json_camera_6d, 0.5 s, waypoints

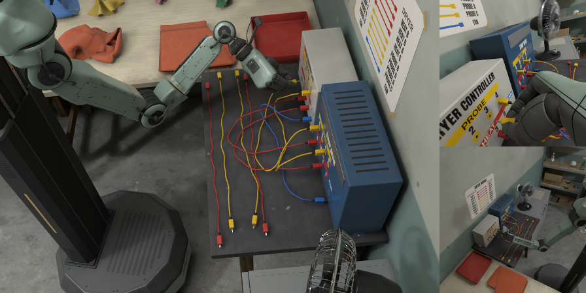R 227 -211 1508, 79 27 56, 15 79 -59, 1, tips 21 41 148, 22 68 150, 8 54 75, -14 52 67. Base. Camera 1222, -7 -59 -80
{"arm": {"position": [0.227, -0.211, 1.508], "rotation": [0.599, -0.547, -0.585, 0.149, 0.794, -0.589], "gripper": 0.001, "thumb": [0.021, 0.041, 0.148], "index": [0.022, 0.068, 0.150], "middle": [0.008, 0.054, 0.075], "ring": [-0.014, 0.052, 0.067]}, "base": [0.000, 0.000, 0.000]}

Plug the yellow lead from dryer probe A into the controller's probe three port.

{"arm": {"position": [0.241, -0.209, 1.507], "rotation": [0.610, -0.500, -0.614, 0.062, 0.803, -0.593], "gripper": 0.000, "thumb": [0.023, 0.049, 0.146], "index": [0.022, 0.061, 0.148], "middle": [0.008, 0.053, 0.076], "ring": [-0.013, 0.051, 0.067]}, "base": [0.000, 0.000, 0.000]}
